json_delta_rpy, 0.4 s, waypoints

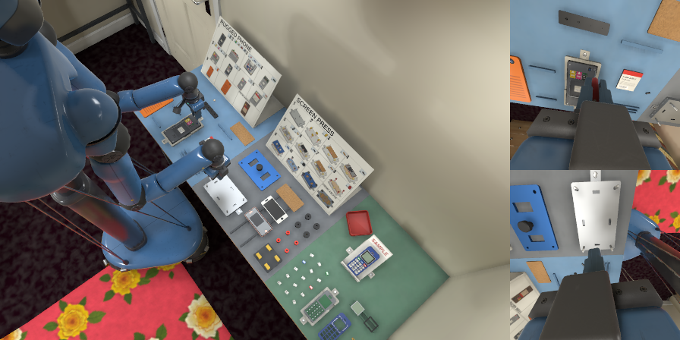R 367 -271 135, 0 0 -100, -99 -15 1, 0. L 466 41 102, -1 0 -100, 3 -100 0, 14. Base. Camera 151 -775 1407, 25 31 -92, 79 -62 0

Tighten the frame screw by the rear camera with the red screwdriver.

{"right": {"position": {"x": 0.0, "y": 0.1, "z": 0.1}}, "left": {"position": {"x": -1.1, "y": 2.0, "z": -0.2}, "rotation": {"roll": -0.1, "pitch": -0.2, "yaw": 52.7}, "grip": 0.01}, "base": {"forward": 0.0, "left": -0.1, "turn_left": 0.0}}
